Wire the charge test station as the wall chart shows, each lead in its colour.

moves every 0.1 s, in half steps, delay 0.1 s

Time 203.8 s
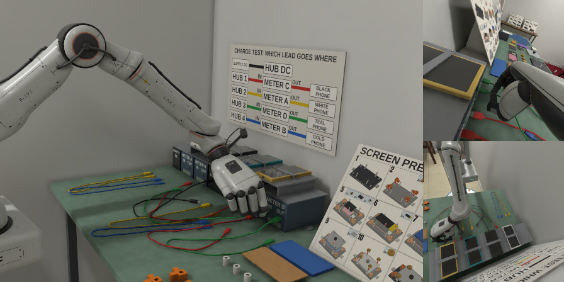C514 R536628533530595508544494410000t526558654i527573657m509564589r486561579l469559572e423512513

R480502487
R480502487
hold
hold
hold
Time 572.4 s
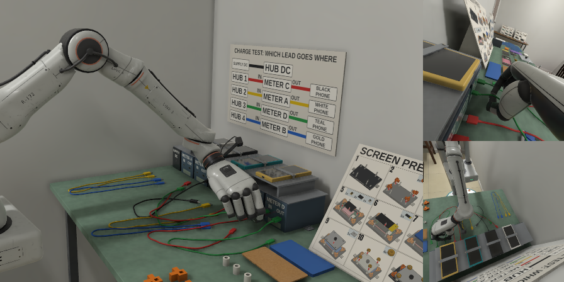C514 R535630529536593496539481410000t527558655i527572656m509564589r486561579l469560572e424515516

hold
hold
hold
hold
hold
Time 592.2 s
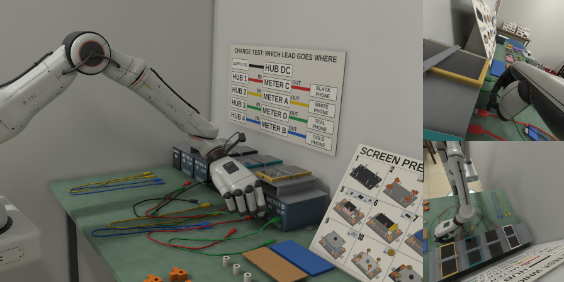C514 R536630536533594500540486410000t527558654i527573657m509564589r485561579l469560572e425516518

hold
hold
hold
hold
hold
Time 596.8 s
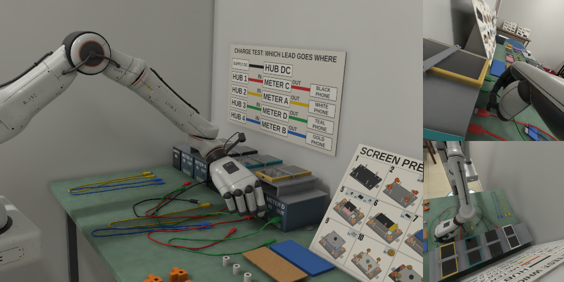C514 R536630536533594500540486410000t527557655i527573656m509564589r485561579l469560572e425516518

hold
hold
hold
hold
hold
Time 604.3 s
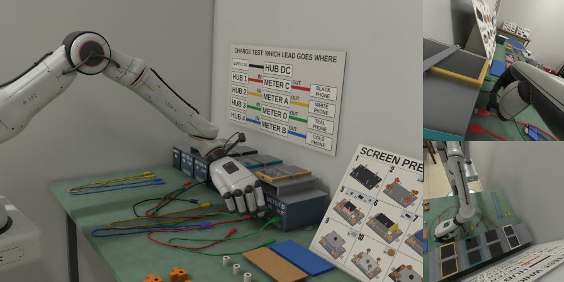C514 R536630536533594500540486410000t527557655i527573656m509564589r485561579l469560572e425516518

hold
hold
hold
hold
hold
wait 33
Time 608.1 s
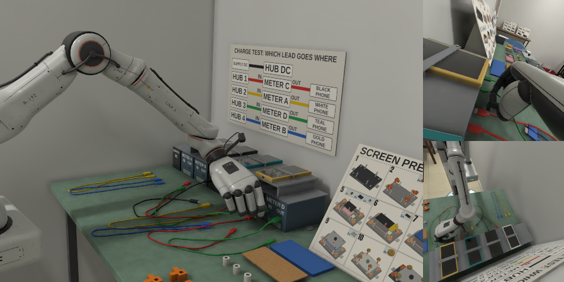C514 R536630536533594500540486410000t527558655i527573657m509564589r485561579l469560572e425516518

hold
hold
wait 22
R487500491
R485500490
R484502488
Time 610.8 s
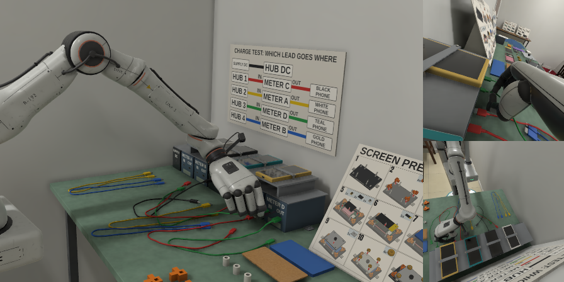C514 R536630536533594500540486410000t527558654i527573656m509564589r485561579l469560572e425516518

R484502488
hold
hold
hold
hold
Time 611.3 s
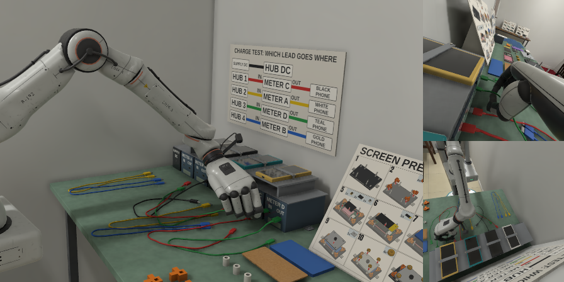C514 R534630534534594500540486409000t526558654i527572656m509564589r485561579l469560572e424515517

hold
hold
hold
hold
hold
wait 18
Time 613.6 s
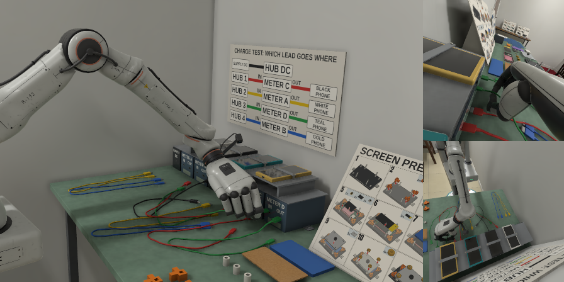C514 R534630534534594500540486409000t526558654i527572656m509564589r485561579l469560572e424515517

hold
hold
hold
hold
hold
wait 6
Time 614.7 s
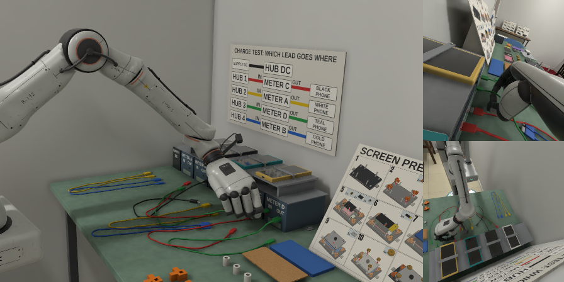C514 R534630534534594500540486409000t526558654i527572656m509564589r485561579l469560572e424515517

hold
hold
hold
hold
hold
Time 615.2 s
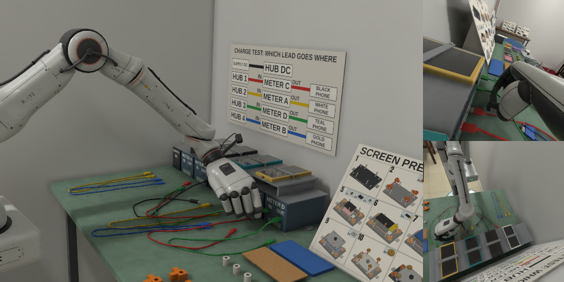C514 R534630534534594500540486409000t526558654i527572656m509564589r485561579l469560572e424515517

hold
hold
hold
hold
hold
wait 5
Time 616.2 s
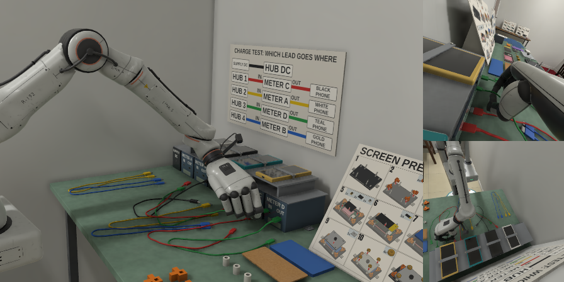C514 R534630534534594500540486409000t526558654i527572656m509564589r485561579l469560572e424515517

hold
hold
hold
hold
hold
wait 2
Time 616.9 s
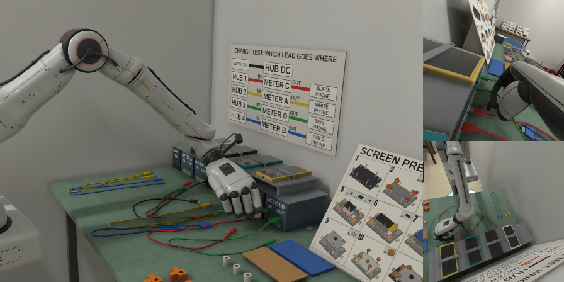C514 R534630534534594500540486409000t526558654i527572656m509564589r485561579l469560572e424515517

hold
hold
hold
hold
hold
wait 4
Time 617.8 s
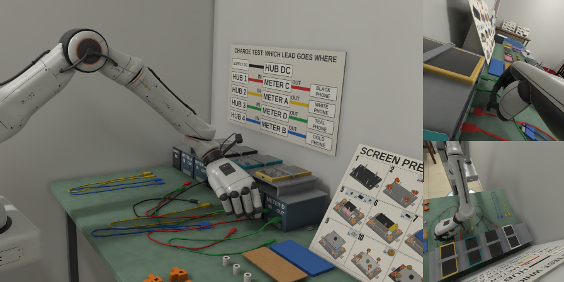C514 R534630534534594500540486409000t526558654i527572656m509564589r485561579l469560572e424515517

hold
hold
hold
hold
hold
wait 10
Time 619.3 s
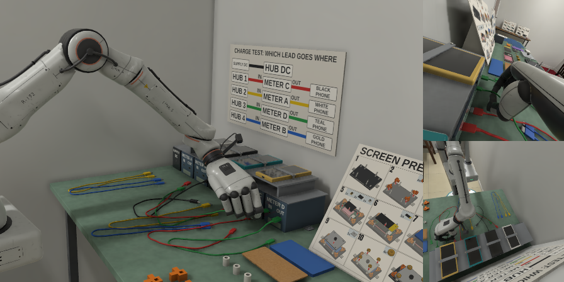C514 R534630534534594500540486409000t526558654i527572656m509564589r485561579l469560572e424515517

hold
hold
hold
hold
hold
hold
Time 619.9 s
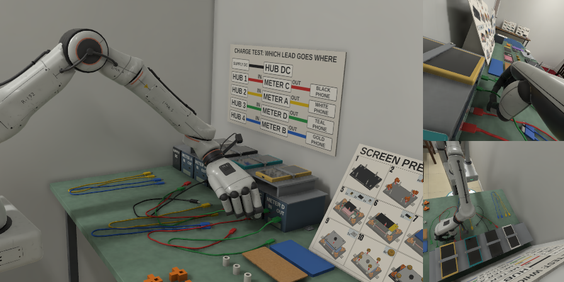C514 R534630534534594500540486409000t526558654i527572656m509564589r485561579l469560572e424515517

hold
hold
hold
hold
hold
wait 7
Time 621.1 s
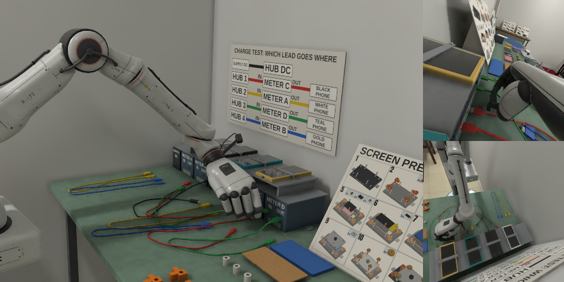C514 R534630534534594500540486409000t526558654i527572656m509564589r485561579l469560572e424515517

hold
hold
hold
hold
hold
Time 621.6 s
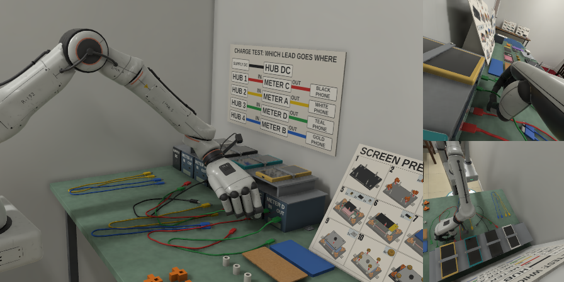C514 R534630534534594500540486409000t526558654i527572656m509564589r485561579l469560572e424515517

hold
hold
hold
hold
hold
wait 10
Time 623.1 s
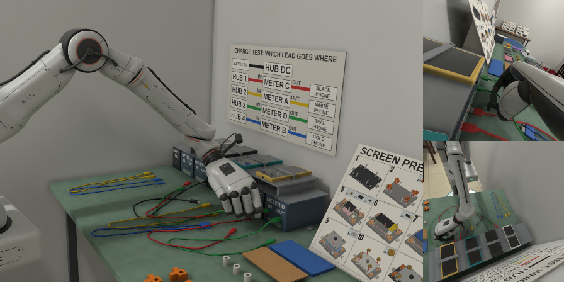C514 R534630534534594500540486409000t526558654i527572656m509564589r485561579l469560572e424515517

hold
hold
hold
hold
hold
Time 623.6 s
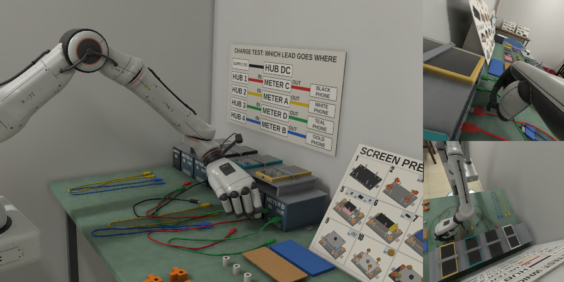C514 R534630534534594500540486409000t526558654i527572656m509564589r485561579l469560572e424515517

hold
hold
hold
hold
hold
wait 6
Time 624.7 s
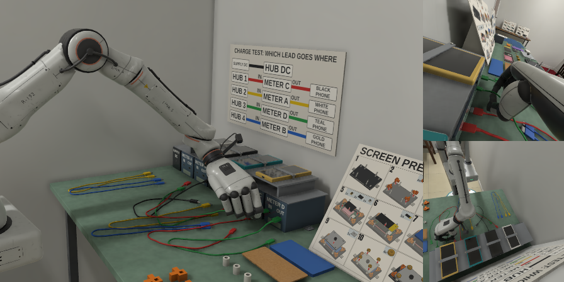C514 R534630534534594500540486409000t526558654i527572656m509564589r485561579l469560572e424515517

hold
hold
hold
hold
hold
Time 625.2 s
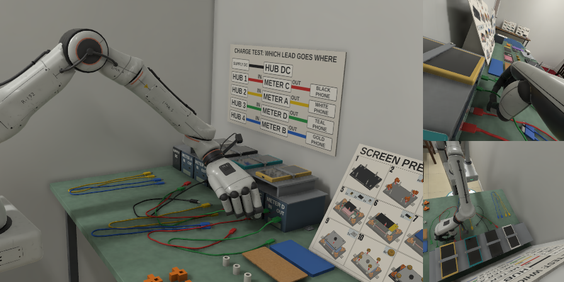C514 R534630534534594500540486409000t526558654i527572656m509564589r485561579l469560572e424515517

hold
hold
hold
hold
hold
hold
